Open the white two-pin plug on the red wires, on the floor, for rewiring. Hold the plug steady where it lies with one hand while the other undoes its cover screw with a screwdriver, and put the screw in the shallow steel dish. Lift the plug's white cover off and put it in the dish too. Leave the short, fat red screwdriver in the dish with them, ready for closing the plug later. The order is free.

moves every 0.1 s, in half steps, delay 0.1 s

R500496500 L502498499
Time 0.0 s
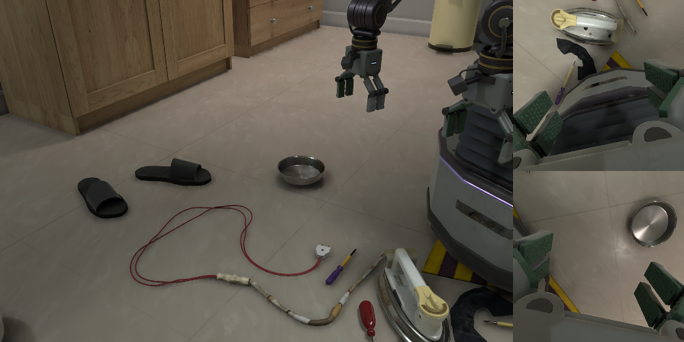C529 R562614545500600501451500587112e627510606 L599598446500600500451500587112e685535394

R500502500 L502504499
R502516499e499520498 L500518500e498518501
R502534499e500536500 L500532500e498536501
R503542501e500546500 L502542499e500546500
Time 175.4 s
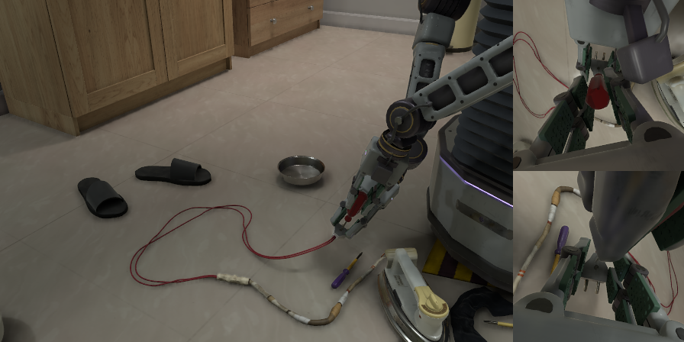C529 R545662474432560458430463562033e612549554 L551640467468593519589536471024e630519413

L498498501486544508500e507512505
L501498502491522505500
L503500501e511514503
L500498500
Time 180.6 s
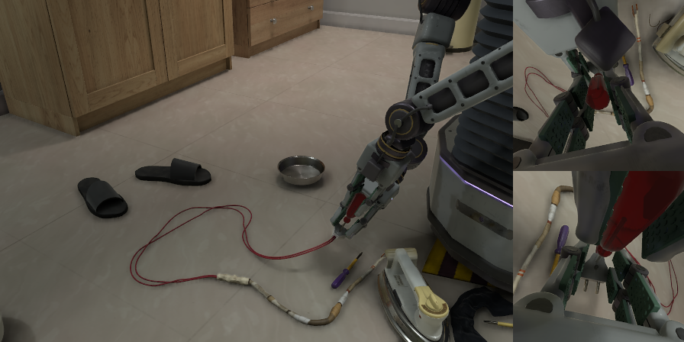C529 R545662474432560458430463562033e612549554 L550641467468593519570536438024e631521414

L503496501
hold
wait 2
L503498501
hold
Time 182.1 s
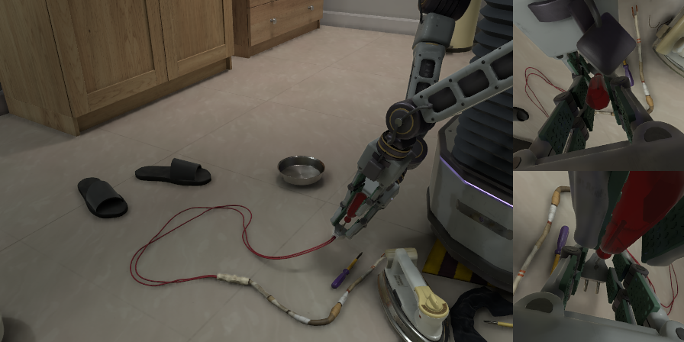C529 R545662474432560458430463562033e612549554 L551641467468593519570536438024e631521414

L501496502
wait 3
L503498501
hold
hold
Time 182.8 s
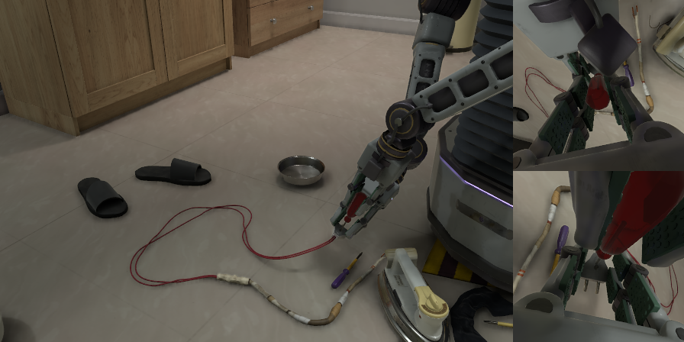C529 R545662474432560458430463562033e612549554 L551641468468593519570536438024e631521414

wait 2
L503496501
hold
L501496502
hold
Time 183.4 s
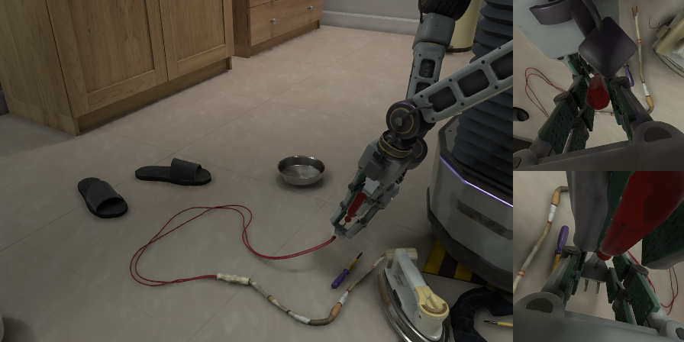C529 R545662474432560458430463562033e612549554 L551641468468593519570536438024e631521414

hold
L504498502
L505498504
L505498504
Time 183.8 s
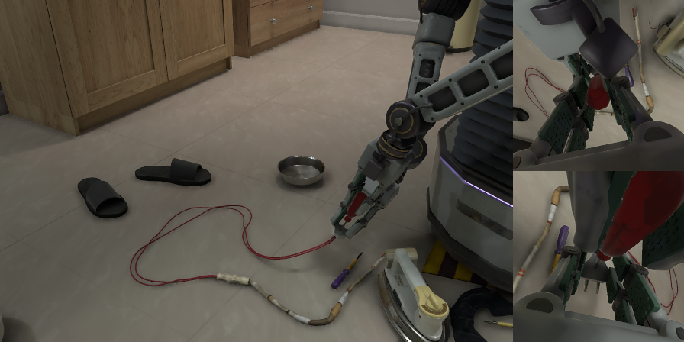C529 R545662474432560458430463562033e612549554 L551641468468593518570536438024e631521414

L505498504
hold
hold
hold
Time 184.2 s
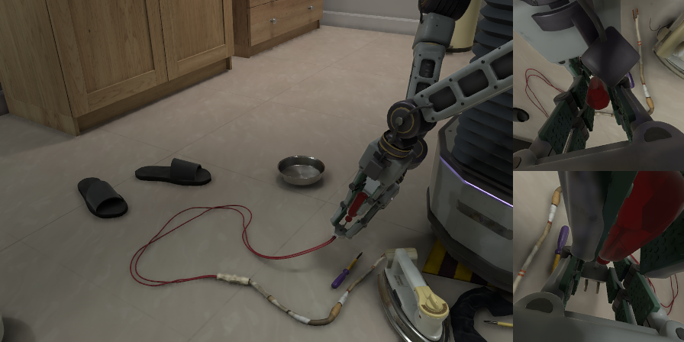C529 R545662474432560458430463562033e612549554 L551642469468593518570536438024e631521414

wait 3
L503494501
hold
hold
L503496501
hold
L502496499
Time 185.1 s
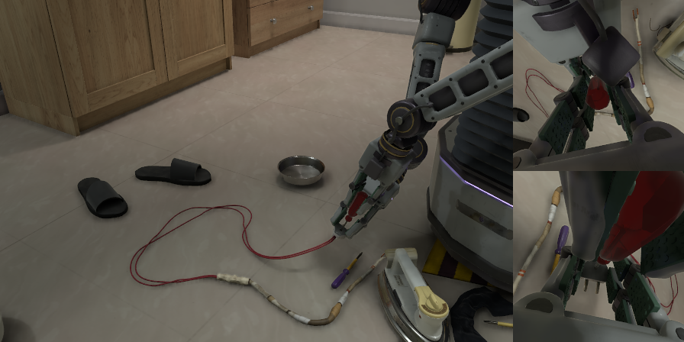C529 R545662474432560458430463562033e612549554 L551642469468593518570536438024e631521414

L501496497
L498496497
L497496495
L497494495
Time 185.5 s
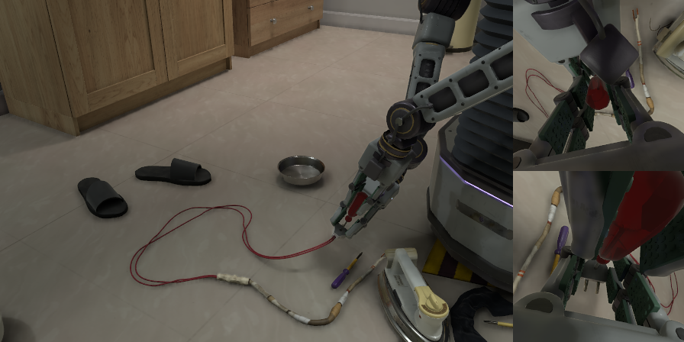C529 R545662474432560458430463562033e612549554 L551642468468593519570536439024e631521414

hold
hold
L499496498
hold
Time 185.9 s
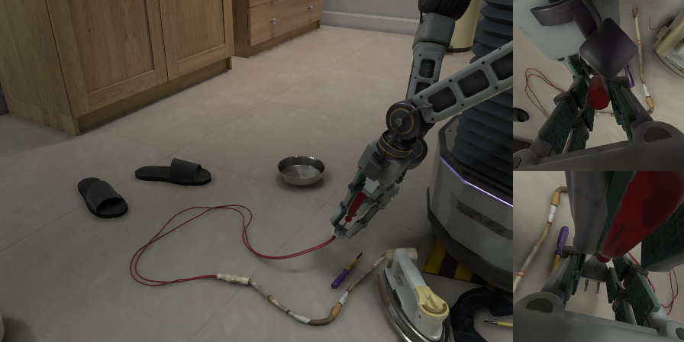C529 R545662474432560458430463562033e612549554 L551641468468593519570536438024e631521414

hold
hold
L504498502
L505498504
L506498506
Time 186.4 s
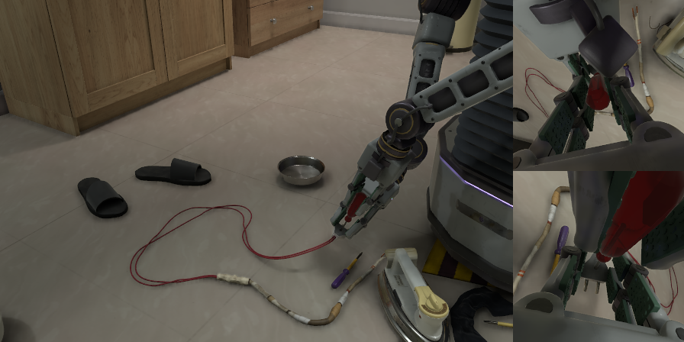C529 R545662474432560458430463562033e612549554 L551641468468593519570536438024e631521414

L507496508
hold
hold
hold
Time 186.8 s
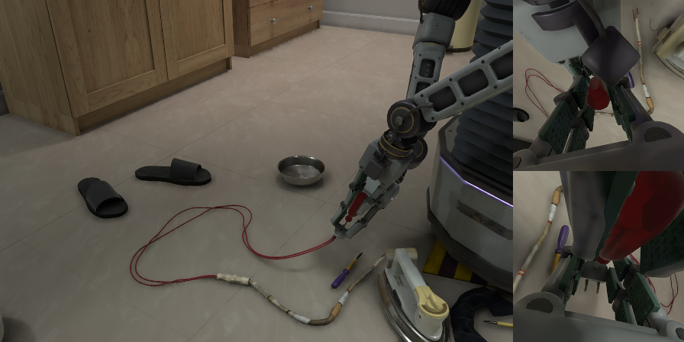C529 R546662474432560458430463562033e612549554 L551642469468593518570536438024e631521414

L500496500
L498496497
L497496495
L499496494
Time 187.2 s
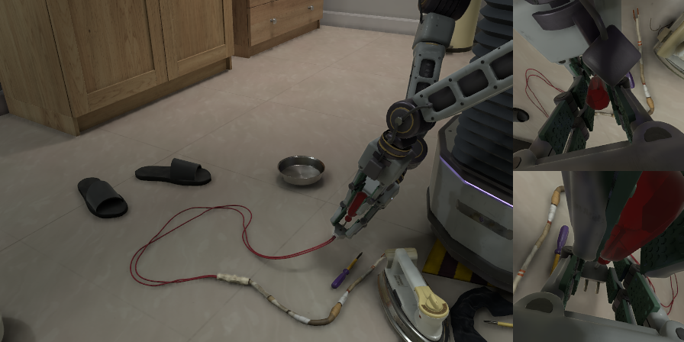C529 R545662474432560458430463562033e612549554 L551642469468593519570536438024e631521414

L500496496
hold
L499496498
hold
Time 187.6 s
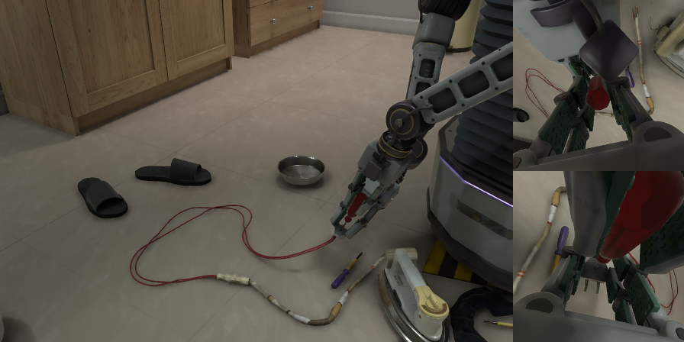C529 R545662474432560458430463562033e612549554 L551642468468593519570536438024e632521414

hold
hold
L503498501503494501500
L502498503510466494500
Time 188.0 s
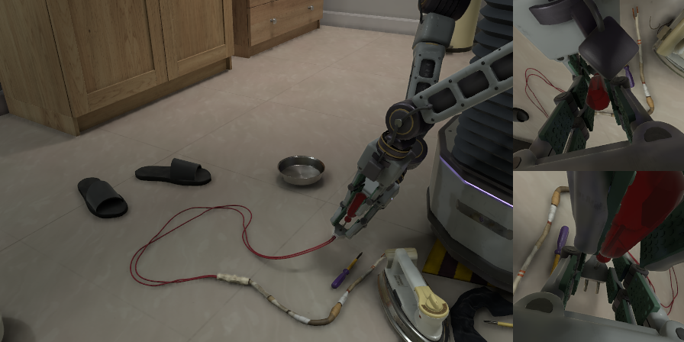C529 R545662474432560458430463562033e612549554 L551642468468593519570536439024e632521414

L504498502521436488500
L503498501528422484500e509510499
L503496501528420484500
L501496502528420484500
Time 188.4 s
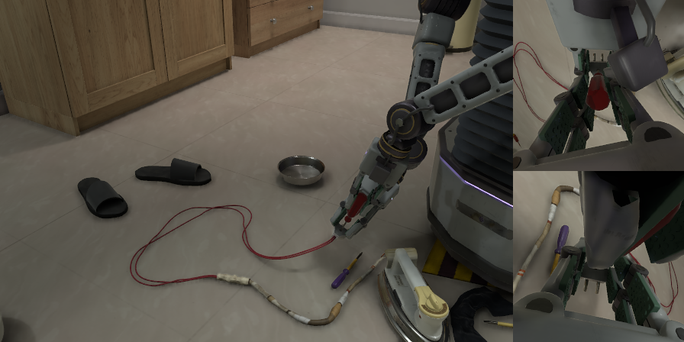C529 R545662474432560458430463561033e612549554 L551642468468593519590536476024e633523414

L501496502528420484500
L503496501528420484500
L503498501529420486500e512512500
L502498499531418485500
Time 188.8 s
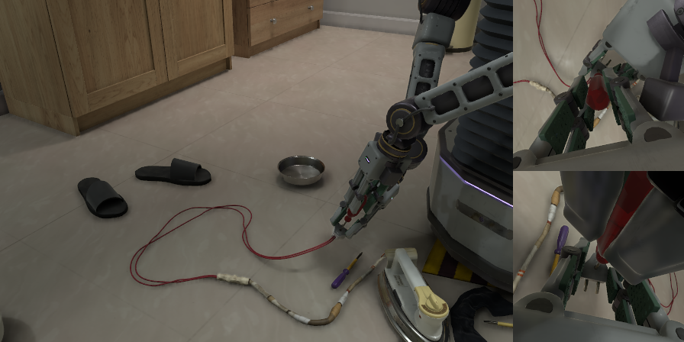C529 R545662474432560458430463562033e612549554 L551642468468593518590523538023e636526414

L500496500530418483500
L500496500530418483500
L498496501530418483500
L500496500529422486500e512512505
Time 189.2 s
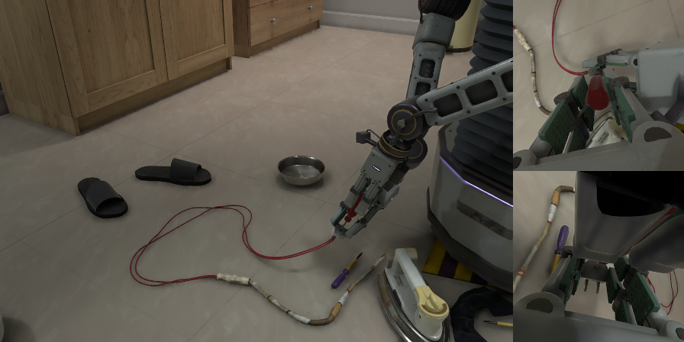C529 R545662474432560458430463562033e612549554 L551642468468593518552501586023e639529414

L501496502525428488500
L501496502523432487500e507508505
L501496502523434487500e500502504
L501496502524434489500e497500499
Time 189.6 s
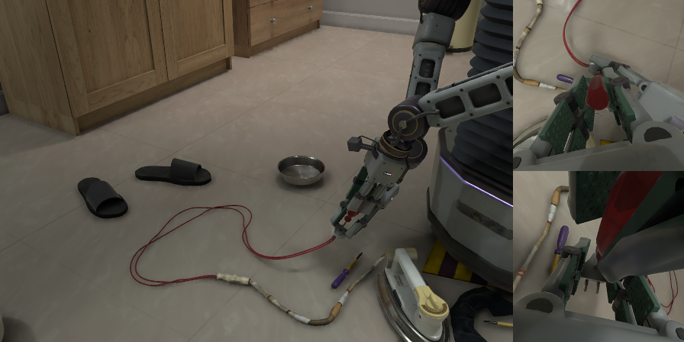C529 R545662474432560458430463561033e612549554 L552642469468593519504482598023e641531415

L500496500525434488500
L498496501524434486500e500502504
L498496501524432486500e498498504
L500496500524434489500e497498502
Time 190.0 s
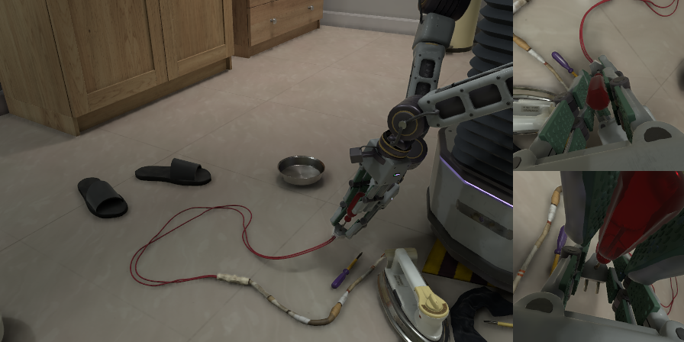C529 R545662474431560458430463562033e612549554 L551642469469593519450467580023e641531415

L500494500517454493500
L502490499
L503490501498506504500
L503490498492526507500
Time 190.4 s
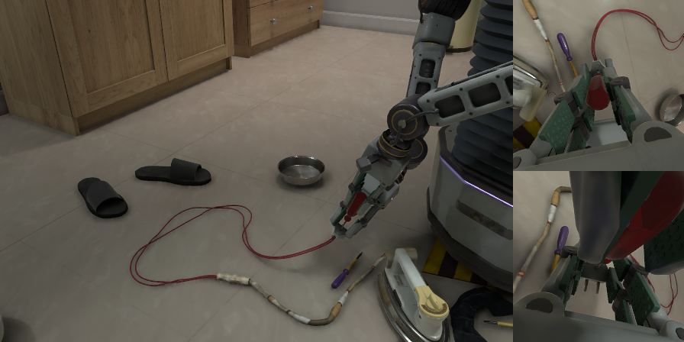C529 R545662474432560458430463562033e612549554 L551641469468593519425463555023e641531415

L503494498483550510500
L502496499476572514500
L501496502472582516500
L503498498471584519500
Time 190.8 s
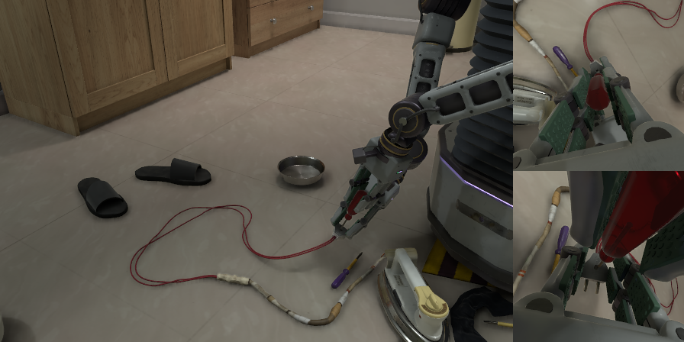C529 R545662474432560458430463562033e612549554 L552641469468593519451467581023e640530413

L503498498471584519500
L502498499472582516500e481482499
L500494500472582516500
L502496499470582517500
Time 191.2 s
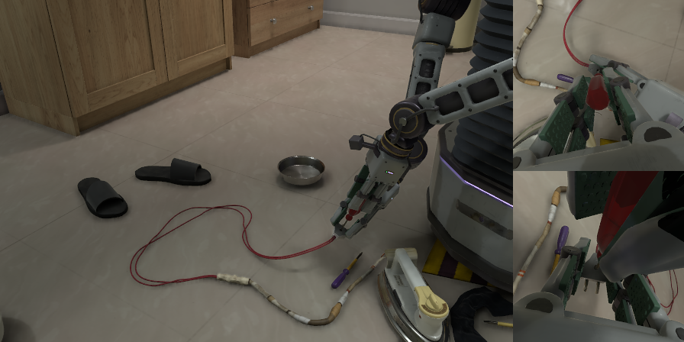C529 R545662474432560458430463562033e612549554 L552641469468593519513484598023e637526412

L503498498471582519500
L501496497473584518500e483484503
L500496500472582516500
L498494501472580516500
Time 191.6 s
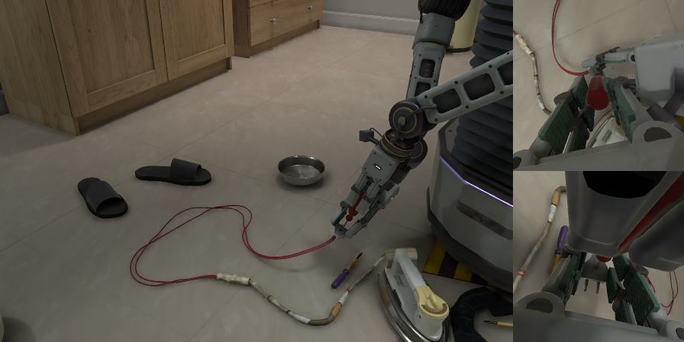C529 R545662474432560458430463562033e612549554 L552641468468593519568509573023e634523411

L502496499472580516500e487486505
L502496496473580518500
L500496500473580518500
L503496501473580518500e487486510
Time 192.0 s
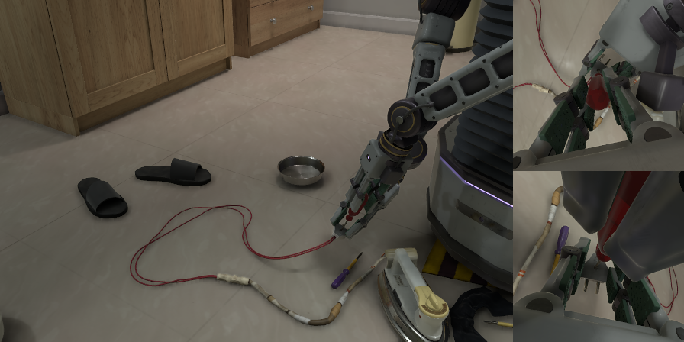C529 R545662474432560458430463562033e612549554 L552641468468593519593527526023e631520412

L500494500472580516500
L500496500472576516500
L500500500478562515500e502506503
L497500499485544511500e512516500
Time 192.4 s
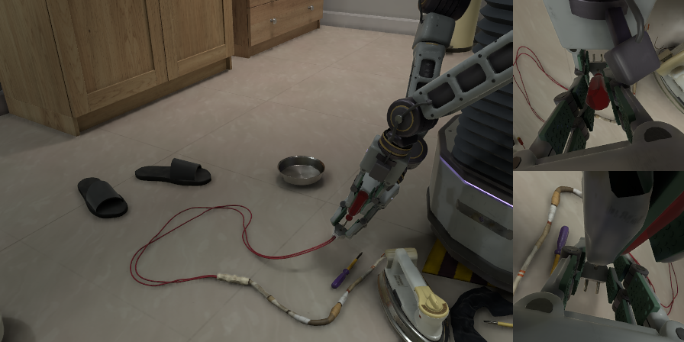C529 R545662474432560458430463562033e612548554 L551641468468593519583537457023e629517414

L496500498493522504500
L498500501e512516505
L501498502e510514501
L503498501e509510499
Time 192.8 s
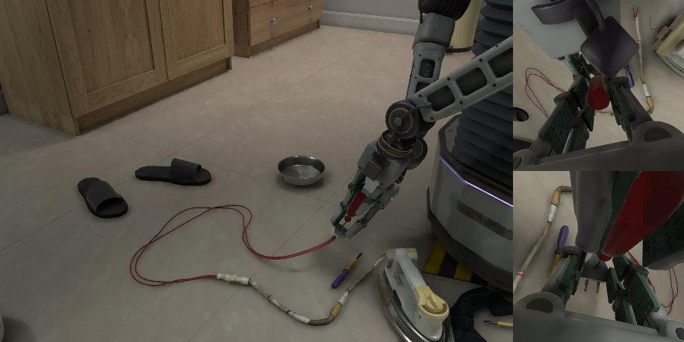C529 R545662474432560458430463562033e612549554 L551641468468593519570536439023e630520414

L504496502e505506501
L505498504
hold
L504498502
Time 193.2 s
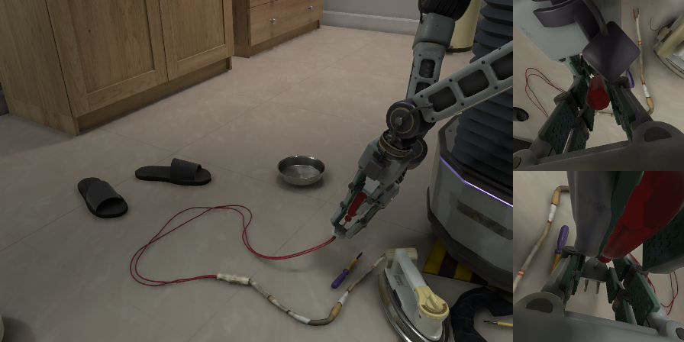C529 R545662474432560458430463562033e612549554 L551641468468593519570537439023e632521414

hold
L500498500
hold
L499496498
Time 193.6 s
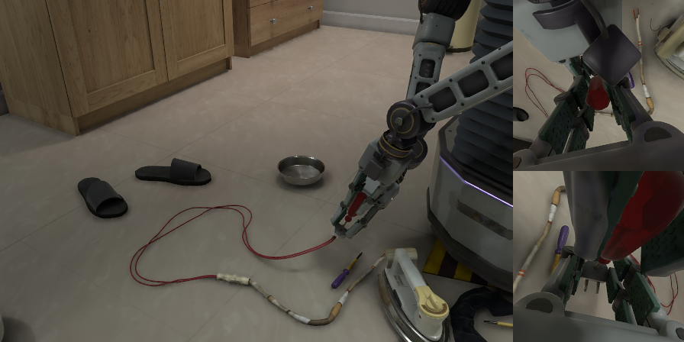C529 R545662474432560458430463562033e612549554 L551642469468593518570537439023e632521414

hold
L499496498
hold
hold
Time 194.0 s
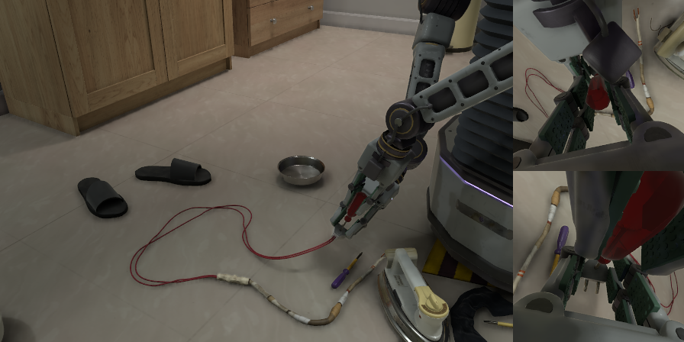C529 R545662474432560458430463562033e612549554 L551642468468593519570536439023e632521414

hold
hold
L500498500
hold
hold
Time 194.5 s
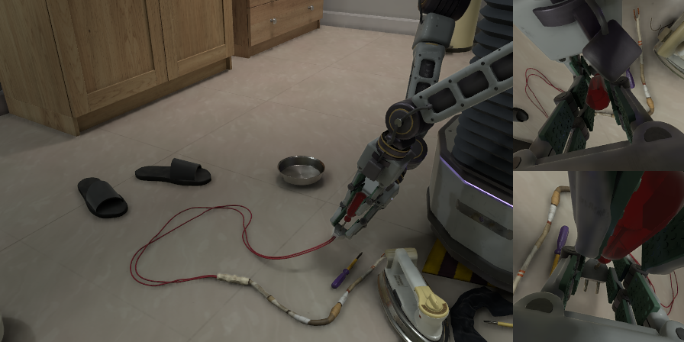C529 R545662474432560458430463562033e612549554 L551642468468593519570536439023e632521414

L501498497511468496500
L501498497523434487500
L502498499526420485500
L502498499526420485500
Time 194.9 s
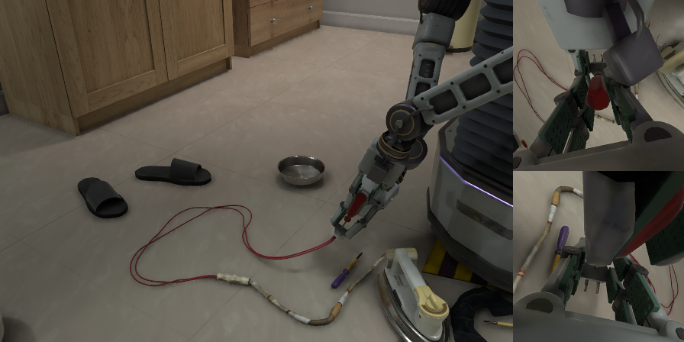C529 R545662474432560458430463561033e612549554 L551642468468593519587537468023e633523414

L502498499528420484500e509510504
L502498499530418483500
L500496500527416482500
L503498501528416484500
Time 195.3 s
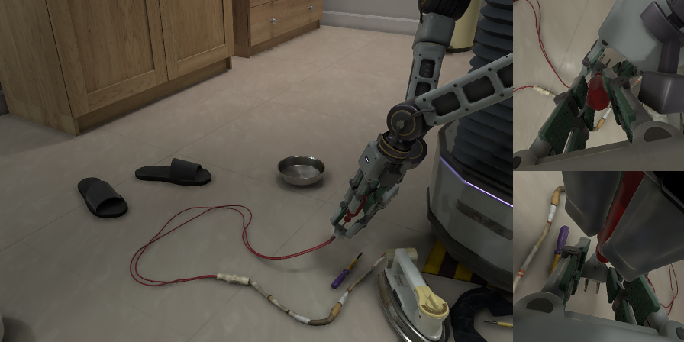C529 R545662474432560458430463561033e612548554 L551642468468593519592525531023e635525414

L500498500530418483500
L500498500530418483500e511512503
L501496502528416484500
L501496502528416484500
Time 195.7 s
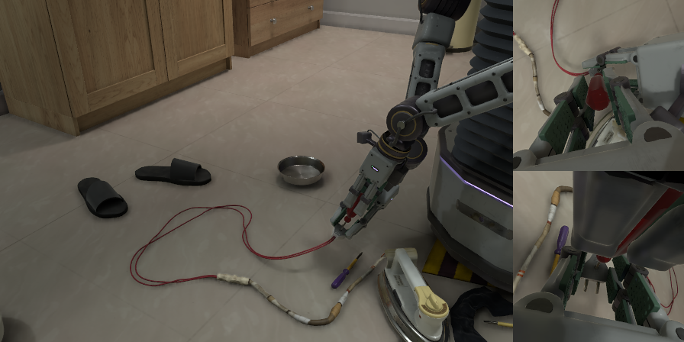C529 R545662474432560458430463561033e612549554 L551642468468593519557503582023e638528414

L500498500529422486500
L500498500525430488500
L500498500523432487500e503502505
L500496500523434487500e497496502
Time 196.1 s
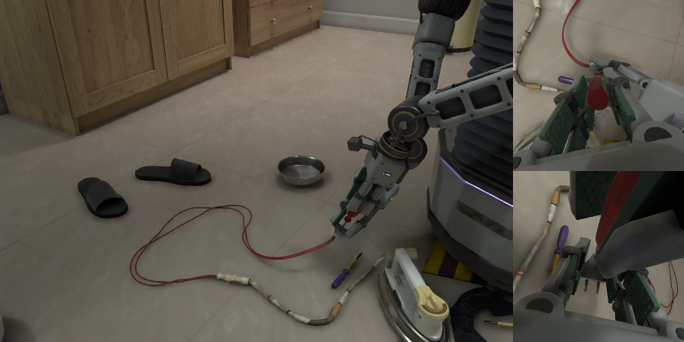C529 R545662474432560458430463561033e612549554 L551642468468593519510483598023e642532415

L502498499524434489500e498500501
L500498500524434489500e499500503
L498496501523434487500e498498504
L499496503523432487500
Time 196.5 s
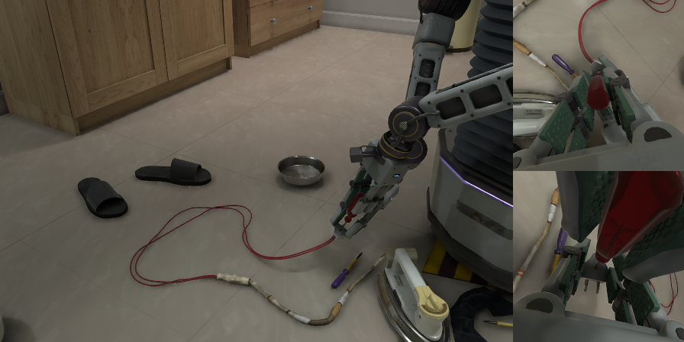C529 R545662474432560458430463562033e612549554 L552642468468593519460468586023e641531414

L498496501523434487500e502502503
L500494500517456493500
L502490499
L503490501498508504500
